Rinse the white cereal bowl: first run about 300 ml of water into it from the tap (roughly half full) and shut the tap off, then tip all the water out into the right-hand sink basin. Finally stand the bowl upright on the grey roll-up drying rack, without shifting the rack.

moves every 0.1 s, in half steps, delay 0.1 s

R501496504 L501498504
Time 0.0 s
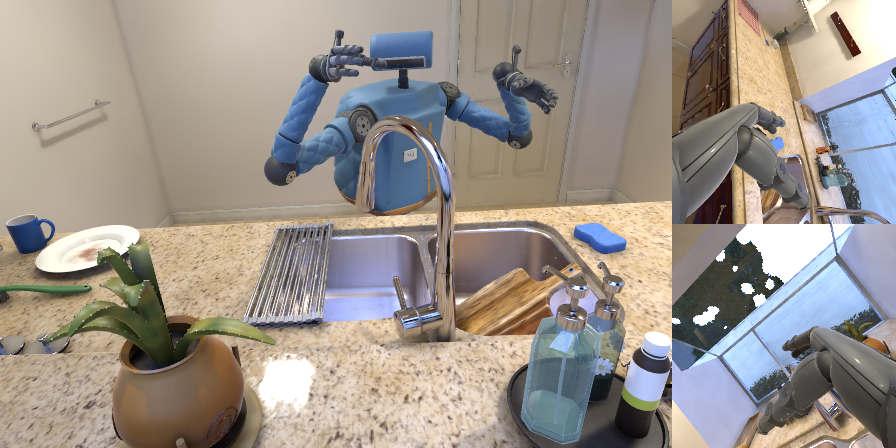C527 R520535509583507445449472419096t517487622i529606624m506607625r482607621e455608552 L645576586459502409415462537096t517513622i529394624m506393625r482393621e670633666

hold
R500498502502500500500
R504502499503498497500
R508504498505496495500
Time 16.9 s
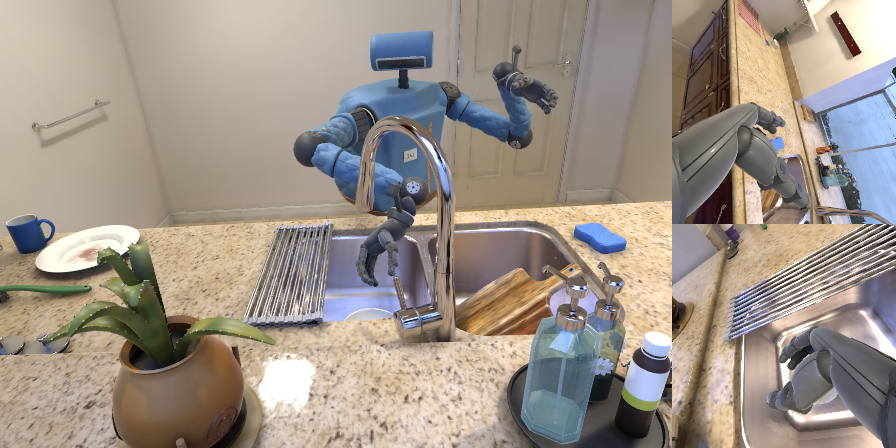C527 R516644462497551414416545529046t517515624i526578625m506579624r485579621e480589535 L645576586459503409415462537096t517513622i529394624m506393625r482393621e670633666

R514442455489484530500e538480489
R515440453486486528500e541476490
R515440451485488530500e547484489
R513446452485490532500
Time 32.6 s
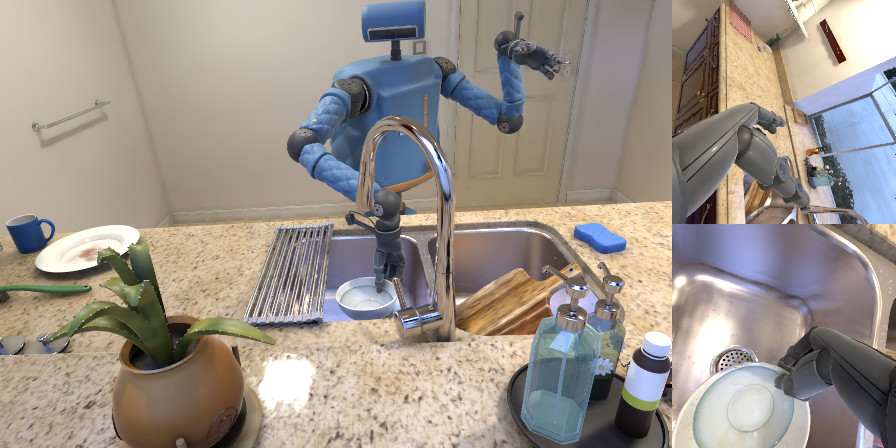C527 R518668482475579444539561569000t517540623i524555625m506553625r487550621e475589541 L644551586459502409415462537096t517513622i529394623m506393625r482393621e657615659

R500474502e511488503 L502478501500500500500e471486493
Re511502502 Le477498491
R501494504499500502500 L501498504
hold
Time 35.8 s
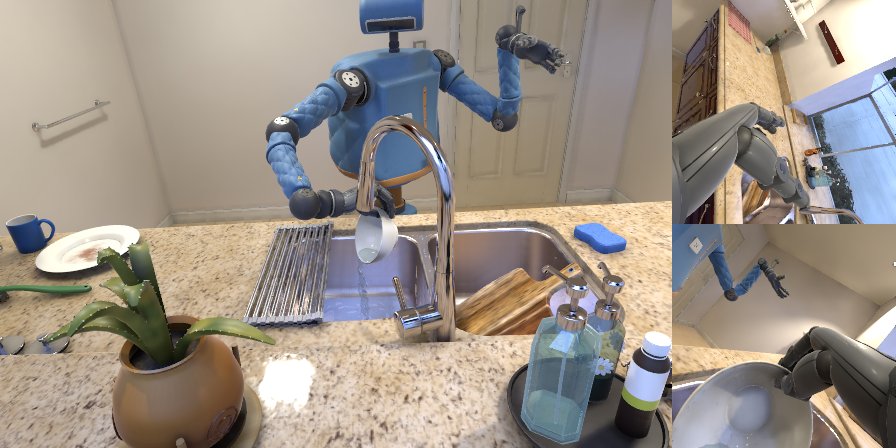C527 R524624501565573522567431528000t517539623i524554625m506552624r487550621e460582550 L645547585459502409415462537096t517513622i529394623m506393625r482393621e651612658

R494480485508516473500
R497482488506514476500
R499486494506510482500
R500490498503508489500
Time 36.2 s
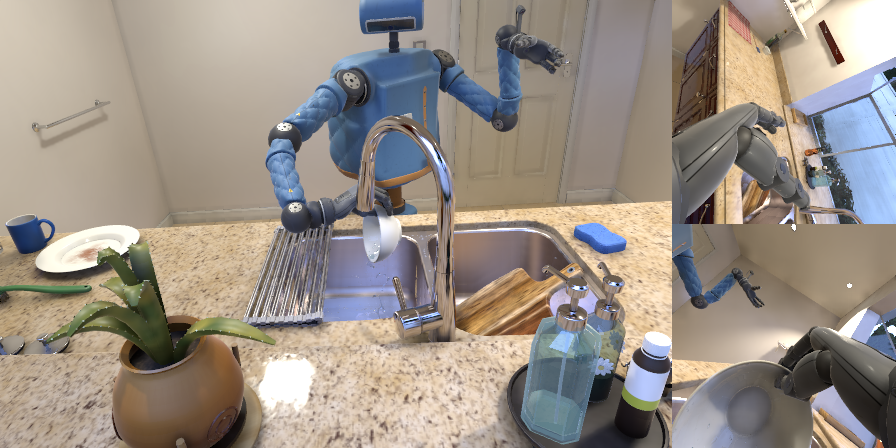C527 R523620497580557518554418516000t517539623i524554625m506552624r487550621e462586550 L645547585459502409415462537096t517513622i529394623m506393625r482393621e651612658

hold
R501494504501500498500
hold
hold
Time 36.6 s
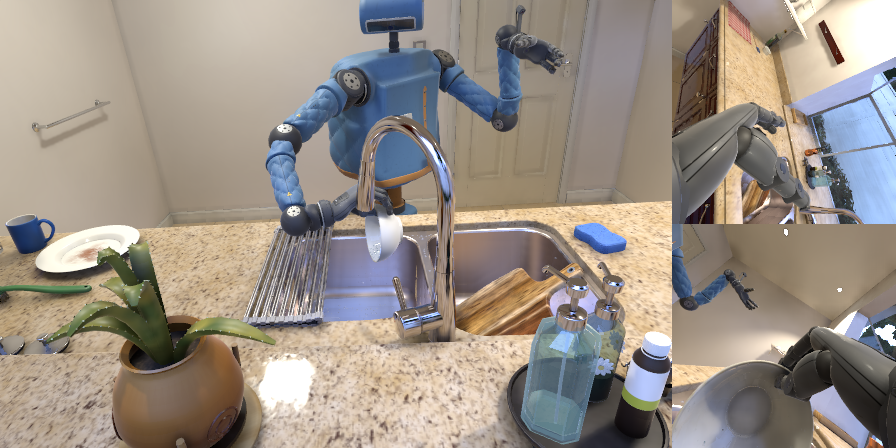C527 R523620496583553517551415513000t517539623i524554625m506552624r487550621e462587550 L645547586459502409415462537096t517513622i529394623m506393625r482393621e651612658

hold
hold
hold
hold
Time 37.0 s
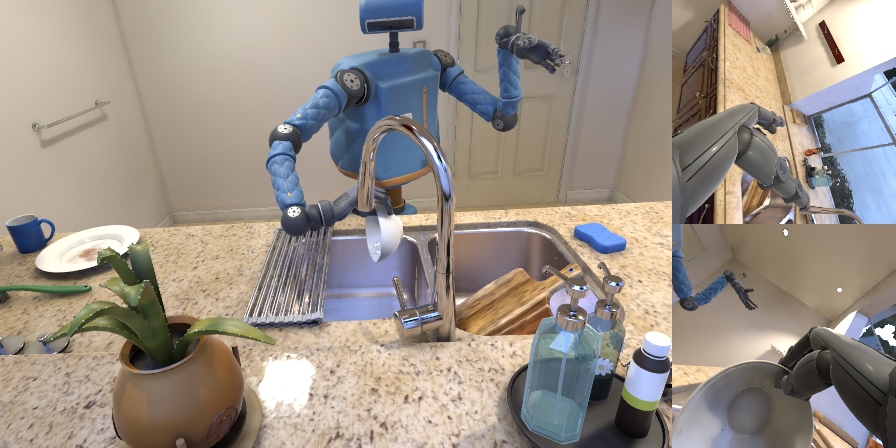C527 R524620496583553517551415513000t517539623i524554625m506552624r487550621e462587550 L645547585459502409415462537096t517513622i529394623m506393625r482393621e651612658

hold
R498490507499500504500
R494484508498498509500
R487476507494496518500t506536480i498477489m500490495
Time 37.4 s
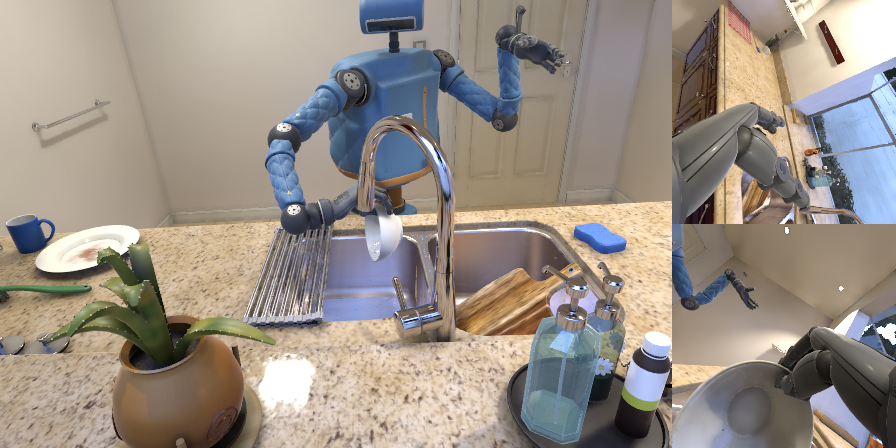C527 R523619497582555517553417514000t517539623i524554625m506552624r487550621e461586550 L645547585459502409415462537096t517513622i529394623m506393625r482393621e651612658

R485472506492494527500
R484470504489492531500
R484474504490492533500
R484480500492492535500
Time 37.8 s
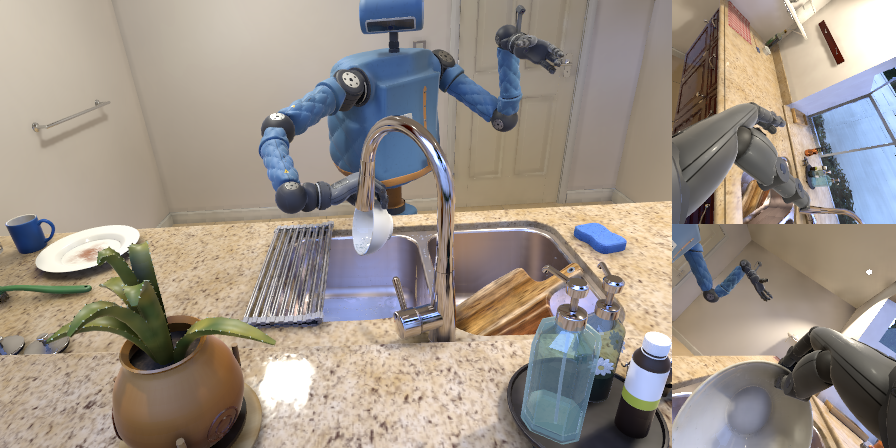C527 R520615497568572517568430522000t517539623i524554625m506552624r487550621e458579551 L645547586459502409415462537096t517513622i529394623m506393625r482393621e651612658

R485484497492492535500
R485486497492494535500
R482490500494496536500
R477494499494496536500
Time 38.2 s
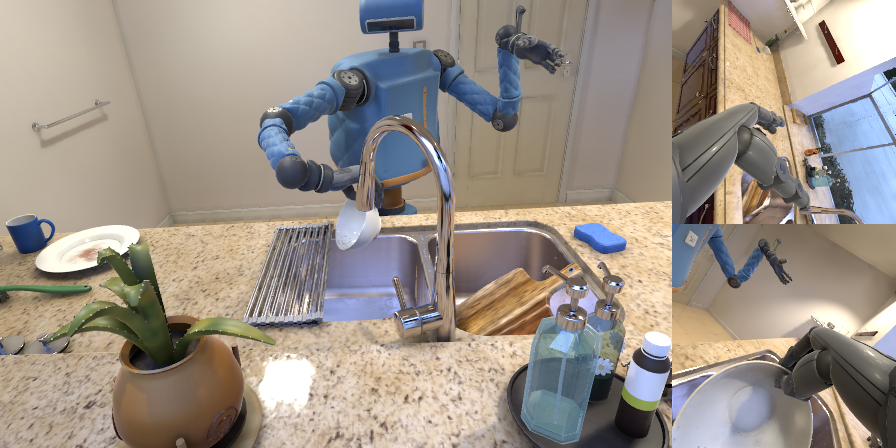C527 R515614496545588515583453529000t517539623i524554625m506552624r487550621e457575551 L645548585459502409415462537096t517513622i529394623m506393625r482393621e651612658

R477496497494498536500
R474500496497500538500
R470502495497504538500
R466504494494504536500
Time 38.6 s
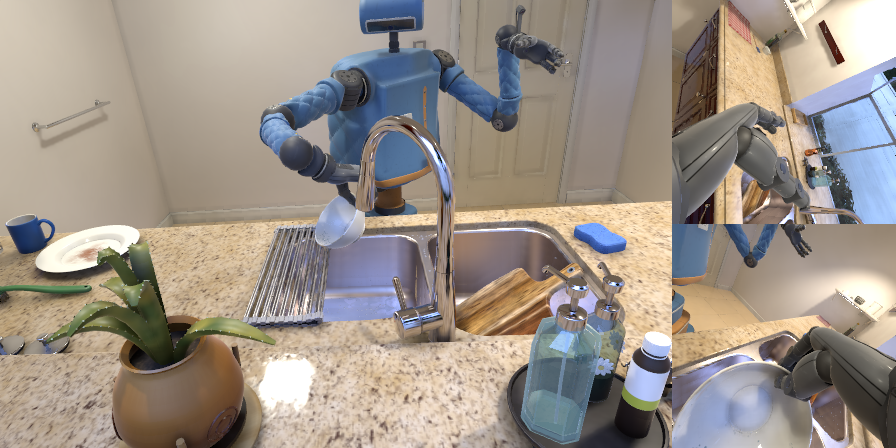C527 R508615494518597513593479531000t517539623i524554625m506552624r487550621e458573550 L645547585459502409415462537096t517513622i529394623m506393625r482393621e651612658

R461506493494506536500
R457508492494508536500
R454510491494508536500
R454514489493508537500
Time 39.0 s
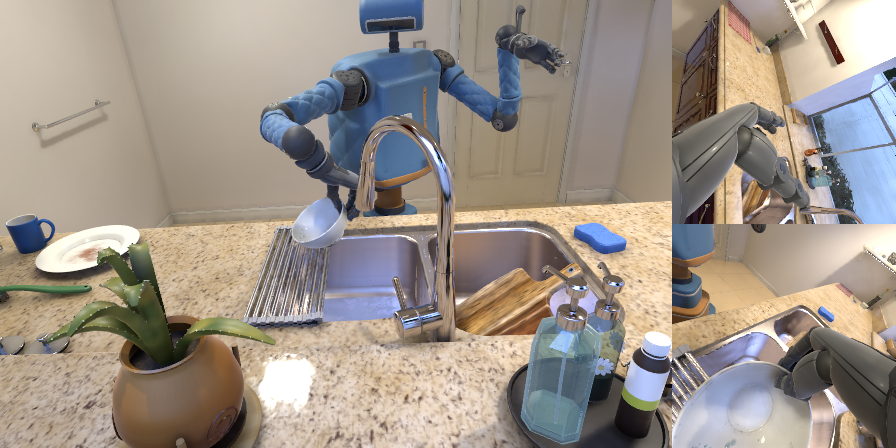C527 R498618492491599509596506526000t517539623i524554625m506552625r487550621e459572549 L645547585459502409415462537096t517513622i529394623m506393625r482393621e651612658

R453516487490510535500
R453518485488510536500
R455522484488510534500
R464526486487512532500
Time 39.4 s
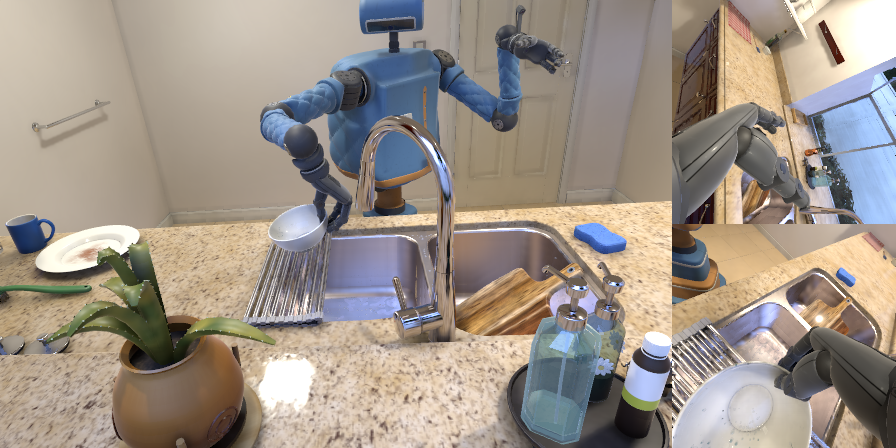C527 R487623487466594504593533518000t517539623i524554625m506553625r487549621e458571550 L645547585459502409415462537096t517513622i529394623m506393625r482393621e651612658

R473526490488512528500
R486518495492510518500
R496510501495508512500
R501502504
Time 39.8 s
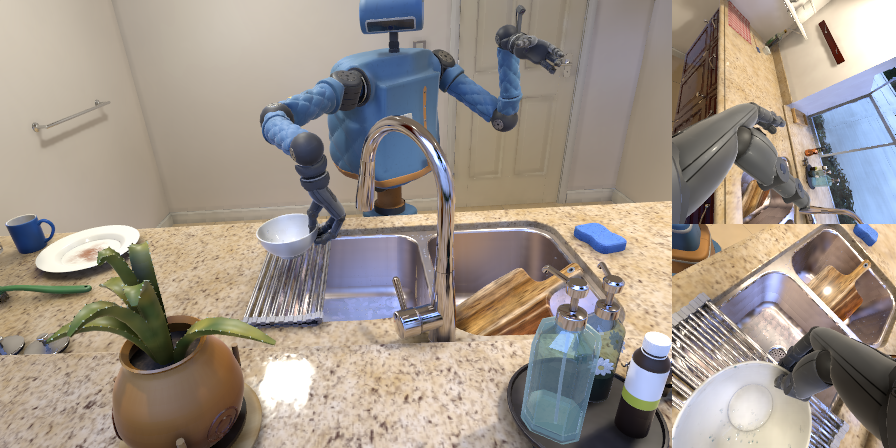C527 R481628485451587501587549507000t517539623i524554625m506553625r487549621e458572550 L645547585459502409415462537096t517513622i529394623m506393625r482393621e651612658

R499496504499500504500
hold
hold
R502502501500500502500
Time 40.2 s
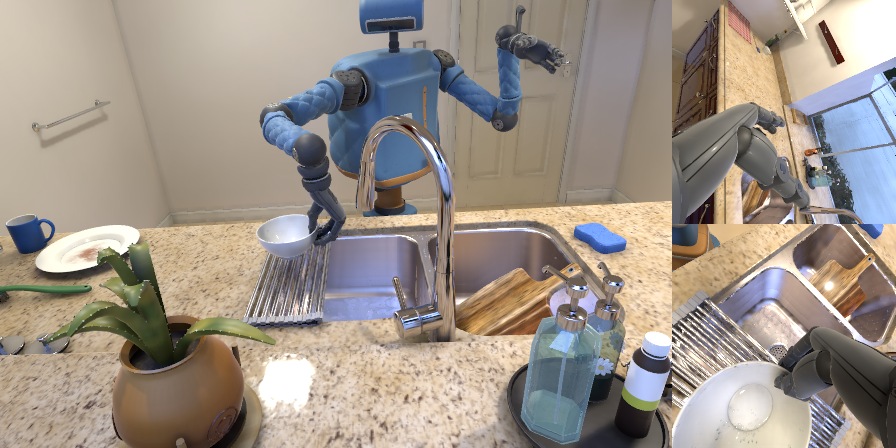C527 R481629485449586501586551506000t517539623i524554625m506553625r487549621e458572550 L645547585459502409415462537096t517513622i529394623m506393625r482393621e651612658

R504510501501500506500
R506522499502500510500
R508528498505500511500
R506526499504500509500
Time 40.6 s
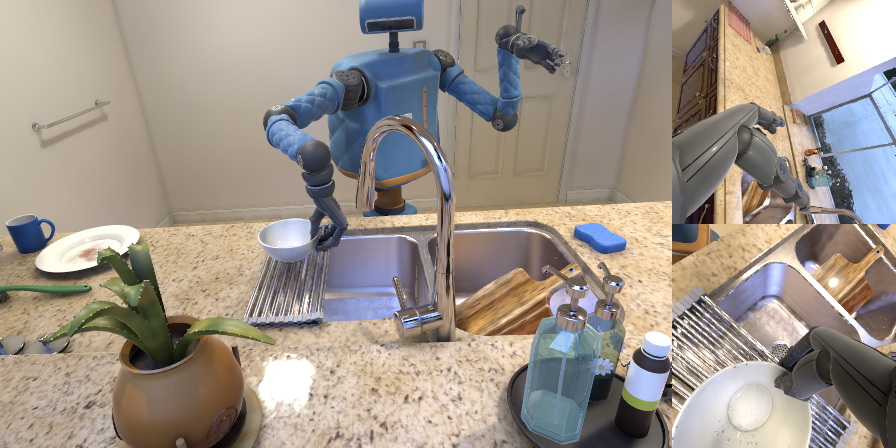C527 R482633484445584502584554507000t517540623i524554625m506553625r487549621e460574548 L645547585459502409415462537096t517513622i529394623m506393625r482393621e651612658

R502518501
R501508504
R501500504
R501498504i498476488r500497499
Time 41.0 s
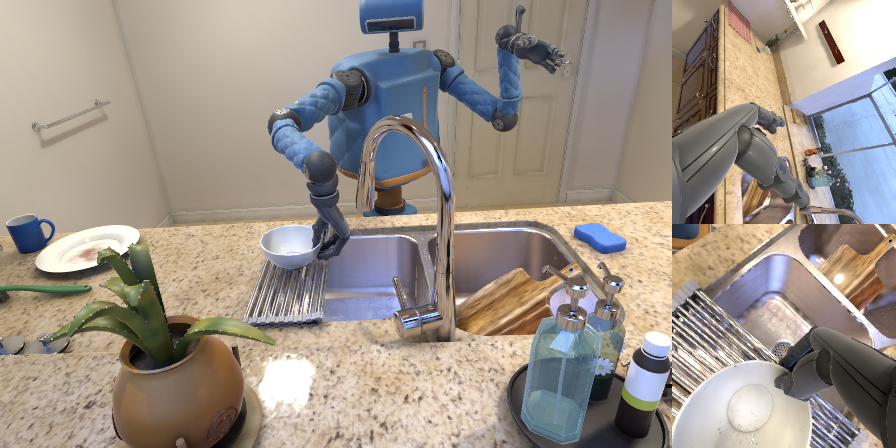C527 R482637484443582504582556508000t517540623i524554625m506552625r487549620e463576547 L645547586459502409415462537096t517513622i529394623m506393625r482393621e651612658

hold
hold
hold
R499498504500500500500t503519492i499487495m500495497r500498499
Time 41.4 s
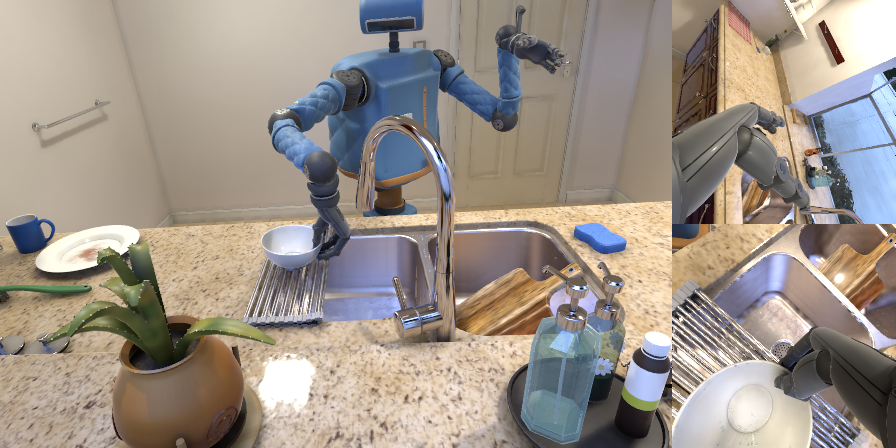C527 R482637484443582503582557508000t517540623i524554625m506552625r487549621e463576547 L645547586459502409415462537096t517513622i529394623m506393625r482393621e651612658

Rt500499500i500499500m500499500r500501500
Ri500501500m500501500
Rt500499500i500501500m500502500r500502500
Rt500500499i500502500m500503500r500503500
